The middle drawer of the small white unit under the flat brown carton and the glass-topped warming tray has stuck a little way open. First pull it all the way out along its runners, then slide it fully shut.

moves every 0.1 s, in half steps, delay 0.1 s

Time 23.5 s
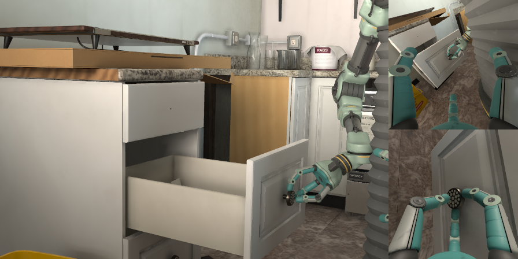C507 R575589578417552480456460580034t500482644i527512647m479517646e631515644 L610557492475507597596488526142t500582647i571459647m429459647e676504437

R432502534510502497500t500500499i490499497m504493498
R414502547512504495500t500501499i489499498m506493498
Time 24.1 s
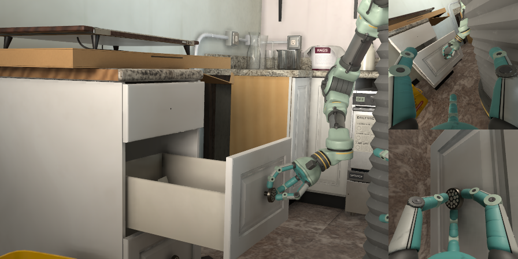C507 R559589587418555486456454578033t500481644i526510645m478514645e621511647 L610557492475507597596488526142t500582647i571459647m429459647e676504437

R377502568522506492500t500503499i485496496m513492495
R377504568520506493500t500503499i484495496m514492494
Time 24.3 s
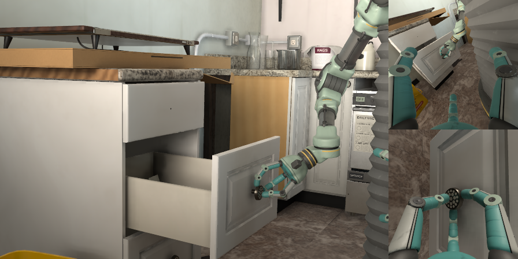C507 R550588592418557491457451576032t500483643i526510645m477513646e616509648 L610557492475507597596488526142t500582647i571459647m429459647e676504437

R377504568522506492500i484494495m516492493
R379506568522506492500t500502499m517492493
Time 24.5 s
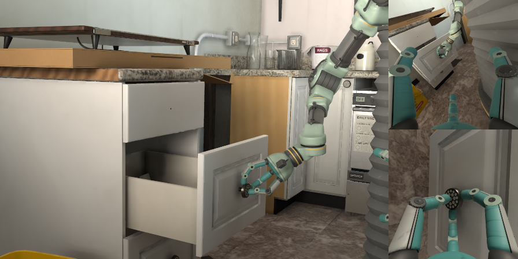C507 R541588598419558495458447573030t500485643i524511644m476512646e611507648 L610557492475507597596488526142t500582647i571459647m429459647e676504437

R379506568522504492500
R379506568522504492500
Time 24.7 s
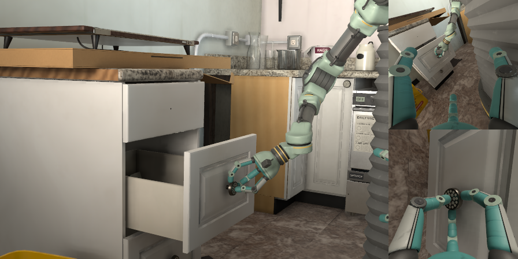C507 R531588604419559500458443571029t500486642i523511643m475511646e606505647 L610557492475507597596488526142t500582647i571459647m429459647e676504437

R379506568522504492500i486494497
R379508568522506492500
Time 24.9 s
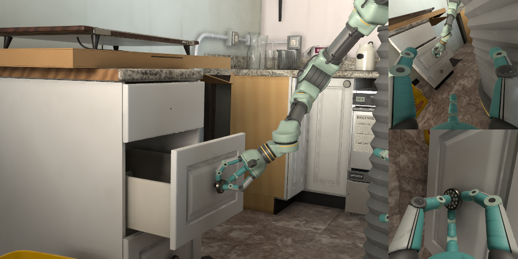C507 R522588609420560504458439568028t500487642i522512642m474510646e601504645 L611557492475507597596488526142t500582647i571459647m429459647e676504437

R383508566520504493500
R390508562t500499500i489493498m519495493
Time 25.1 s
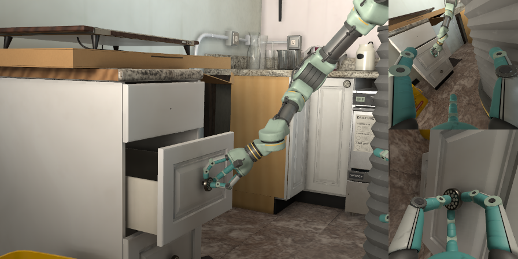C507 R512588615421560509459436565029t500487642i521513642m473509647e597503642 L611557492475507597596488526142t500582647i571459647m429459647e676504437

R402508557509502495500t500495502i495495501m513499496
R414508547t500493503i498497501m509501497
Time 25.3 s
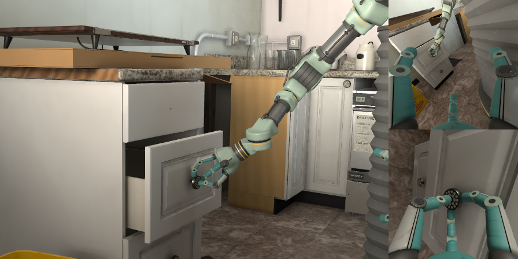C507 R503588620421560513459433562029t500487642i521514643m473509647e592503638 L611557492475507597596488526142t500582647i571459647m429459647e676504437

R429508540
R444506529
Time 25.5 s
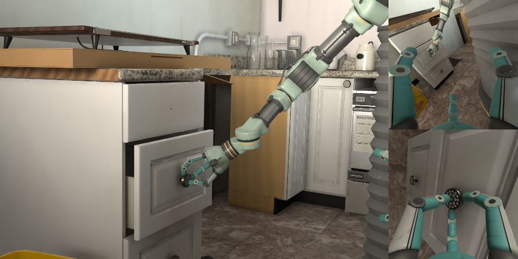C507 R496588625422560514459432561032t500483644i521516644m475512647e589503634 L610557492475507597596488526142t500582647i571459647m429459647e676504437

R456506522
R468506514i497493500
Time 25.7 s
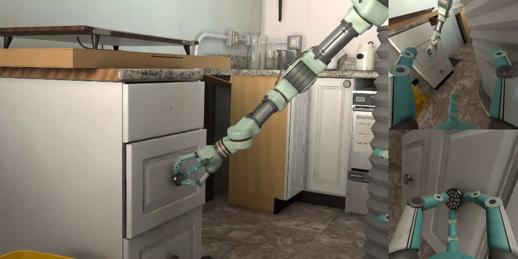C507 R491588628422561515459432561035t500480645i521518644m475513646e586503630 L610557492475507597596488526142t500582647i571459647m429459647e676504437

R478506508
R484506506m508499499
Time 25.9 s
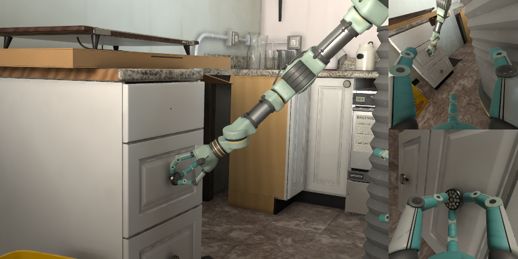C507 R488588630422561515459432561034t500480645i521516643m474511645e584504626 L611557492475507597596488526142t500582647i571459647m429459647e676504437

hold
Rt500502500i496496499m507497499
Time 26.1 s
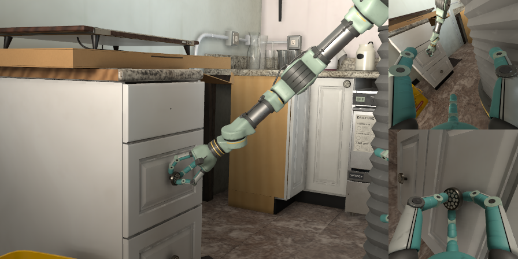C507 R487588631422561515459432561032t500480645i521514645m477511645e583504623 L611557492475507597596488526142t500582647i571459647m429459647e676504437

R498496501m505494498
Ri497497499m504494498
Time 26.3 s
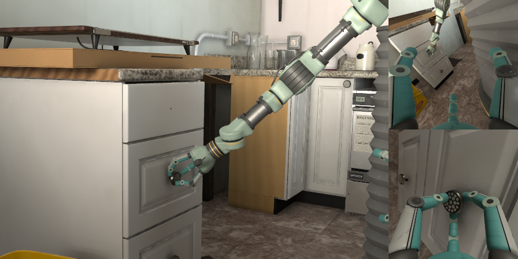C507 R486589630423562514458433561029t500480644i520513645m480512645e583504623 L610558492475507597596487526142t500582647i571459647m429459647e676504437

Rt500503499i496496498m504493497
Ri495496498m505492497
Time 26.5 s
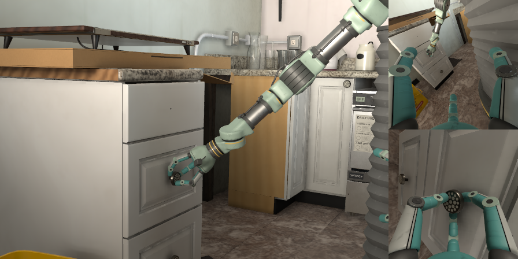C507 R486589630423562514457433561029t500480644i520513645m480512645e582504622 L610557492475507597596488526142t500582647i571459647m429459647e676504437

Rt500504499i494496498m506493497
R500496500t500502500i498498499m502497499
